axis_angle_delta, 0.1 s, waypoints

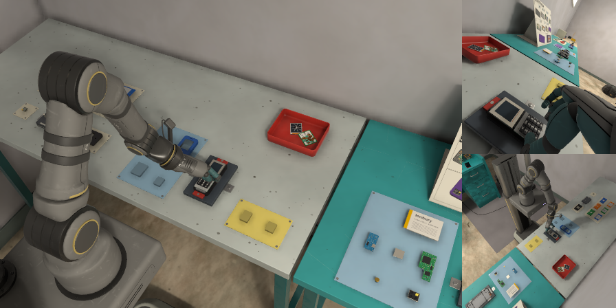R 415 -50 52, 34 2 -94, 2 -100 -2, 32, tips 13 9 91, 13 70 92, 5 37 62. Base. Camera -122 -498 962, 53 36 -77, 49 -87 -7

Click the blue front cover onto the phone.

position: 0.0 0.0 0.1; rotation: -0.99 -0.10 -0.10 0.5; gripper: 3.2; thumb: 0.0 0.0 0.0; index: 0.0 0.0 0.0; middle: 0.0 0.0 0.0
base: 0.1 0.0 0.0
